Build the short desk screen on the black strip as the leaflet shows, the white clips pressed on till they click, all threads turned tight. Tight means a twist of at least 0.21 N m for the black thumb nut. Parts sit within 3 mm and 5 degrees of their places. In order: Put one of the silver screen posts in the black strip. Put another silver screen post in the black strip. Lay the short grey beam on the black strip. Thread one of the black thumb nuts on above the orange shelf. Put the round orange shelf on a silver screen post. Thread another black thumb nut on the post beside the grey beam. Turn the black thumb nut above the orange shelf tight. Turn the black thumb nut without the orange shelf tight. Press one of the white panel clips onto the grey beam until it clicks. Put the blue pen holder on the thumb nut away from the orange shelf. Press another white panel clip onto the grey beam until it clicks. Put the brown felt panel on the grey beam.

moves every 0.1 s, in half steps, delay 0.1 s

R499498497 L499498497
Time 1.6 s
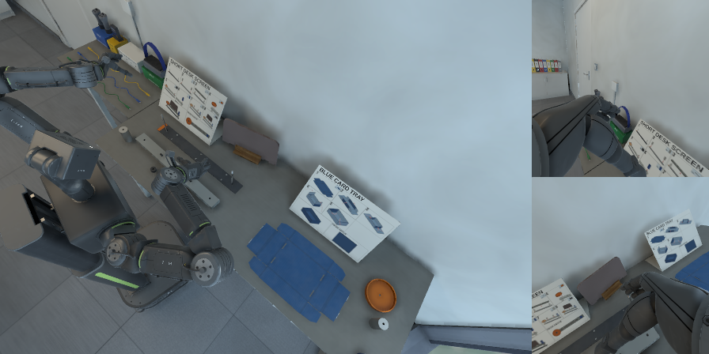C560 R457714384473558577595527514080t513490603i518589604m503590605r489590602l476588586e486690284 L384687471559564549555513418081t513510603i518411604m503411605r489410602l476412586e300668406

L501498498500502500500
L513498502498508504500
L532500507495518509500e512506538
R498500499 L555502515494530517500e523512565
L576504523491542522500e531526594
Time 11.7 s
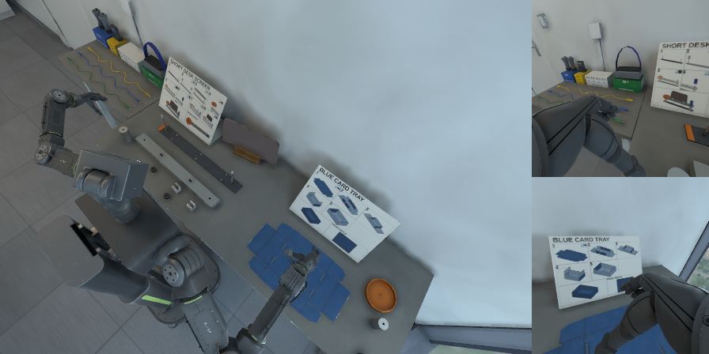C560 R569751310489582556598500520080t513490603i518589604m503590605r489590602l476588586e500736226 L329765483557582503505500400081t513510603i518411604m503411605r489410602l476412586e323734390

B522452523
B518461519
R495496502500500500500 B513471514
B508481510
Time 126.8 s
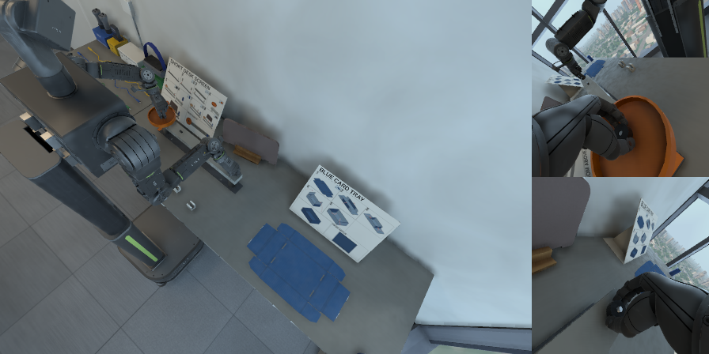C560 R493777409501600500592499461022t515522604i520556606m506557606r492536547l482535543e425726356 L395776487501600499440501580020t516477604i521445605m505442605r492464547l482465543e330698472

R496500498t500500499i500501500m500501500 Lt501500500i500500499m499500500
R496500498499470502500t500499500e521504459 L505498498502470501500t500501500i500499500m500499500
R498500499499428502500t500498500i500501500m500501500e542504409 L503498499502426501500t500501500i500498500m500498500
R497500496499390502500t500498500i500502500m500502500 L503500499502390501500t499502500i500498500m500498500
R497500496501372503500t500496500i500503500m500504500 L499498497500372500500t499503500i500497500m500496500
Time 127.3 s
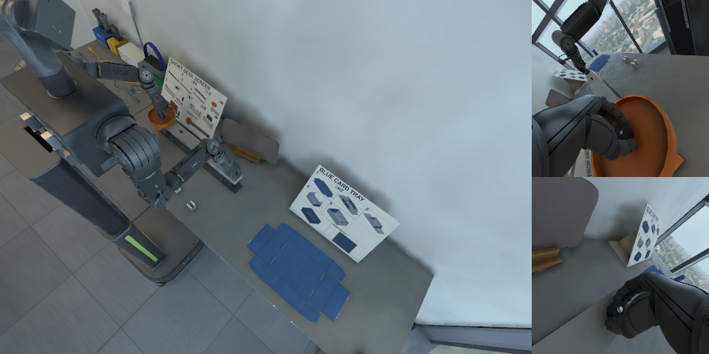C560 R493777409501600500595499469026t515520604i521558606m505559606r492536547l482535543e428727351 L396776488500600499434501575024t517479604i521443605m505441606r492464547l482465543e327698471

R497500496502368501500t499496500i500504500r500500503l500499503e606470363 L500498496500370500500t500503500i499497500
R499500497502368501500t498497500m500502499r500499503 L503496495499372497500m500499500e440514445
R498500499500368500500t498499500m500500499r500500504l501498505 L508496493500372496500
R498498499501368503500r500499504l500500503 L509496496500370496500t499501500r500501501l500500501
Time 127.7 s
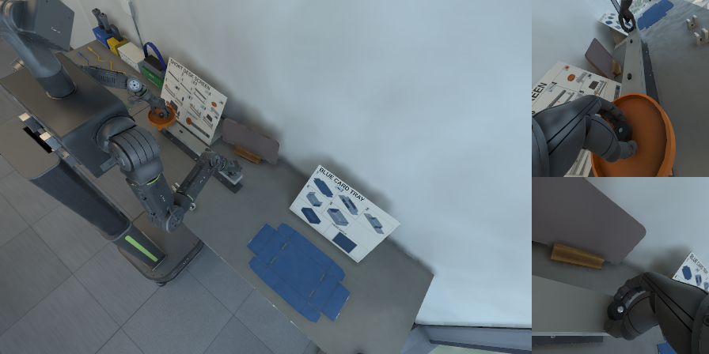C560 R492777409501600500588500547034t514516604i520562606m505563606r492535549l482534545e443723328 L395776488498600499400498504032t517482604i521438605m505437606r492464547l482465543e314696466

R499498497501366503500r500500503l500500502 L504496500503366499500t498501500r500502503l500500502
R498498495501366503500l500500501 L497496505504362500500t497501500i500499500r500500504l500501502
R505498491501372503500r500500502l500500501 L492498507504364502500r500501503l501502504
R511498488499380502500e634398546 L490500506504368502500t498501500r500501505l500501502
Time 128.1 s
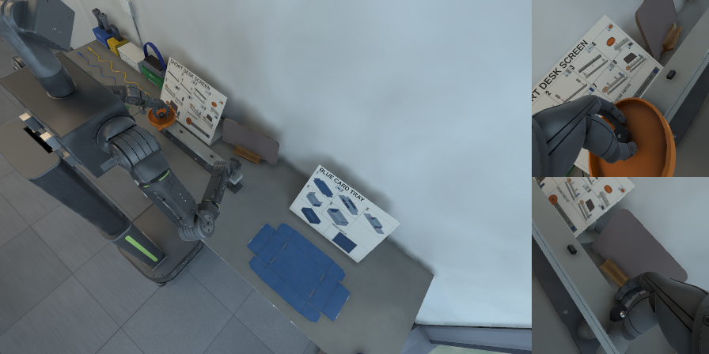C560 R491778410501600499529500596034t513516604i520562606m505562605r492535553l482534548e473708319 L397776487501600498423499436032t515483604i520438605m505438606r492466549l481466544e313711444

R515498488500384500500l500500501 L490502502501372503500l500500502
R510496494502378501500r500499501 L494500499501372503500r500500503l500500501
R503496499502370501500i499499499l501499501 L495500497501368503500l500500501
R498496504503366504500 L496498498501364503500r500500501l501500503e673520433
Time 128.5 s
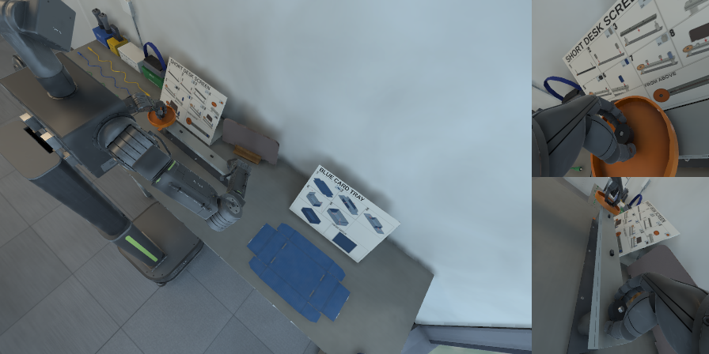C560 R493778408501600498461502592035t513516604i520564606m505562605r492534555l482534549e490695327 L396776488502600499487499401033t513484604i520438605m505438606r492467554l482467547e331724421

R497494505503382504500i499499500 L497498496500380504500e678502440
R497494505501422503500 L498500495500420504500
R496494503499460502500
R496496500i501500500
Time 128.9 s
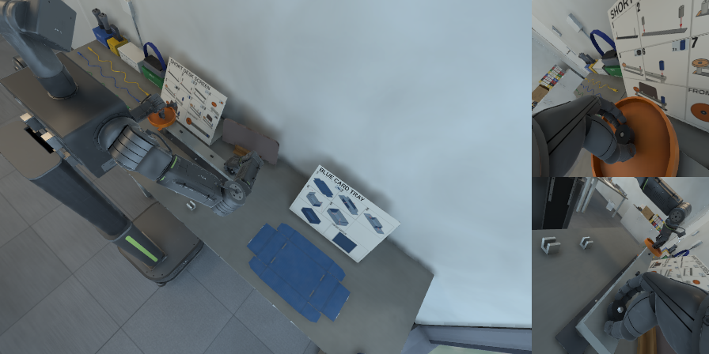C560 R493778408500600500412500548034t513516604i519562605m505562605r492534555l482533550e492697340 L396776488502600500552499415033t513484604i520438605m505438606r492467555l482467550e357726410

L496498496
hold
Rt499501500i500498500m500499500 Lt500499500i500501500m500502499
Rt499505500i500495500m500495500 Lt500496500i500504500m500506499
